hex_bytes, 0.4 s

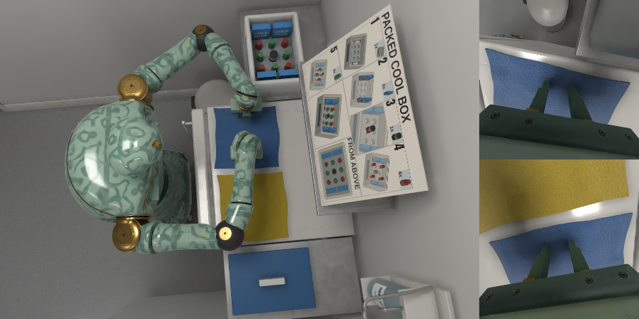R 25 1255 269, 1 100 0, -100 1 -5, 34. L 22 1256 444, -1 100 0, 100 1 5, 34. Base. Camera 1277, 0 98 21, 100 0 0

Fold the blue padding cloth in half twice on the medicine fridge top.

7FE803836800800800B13803800836800800800B00800800800
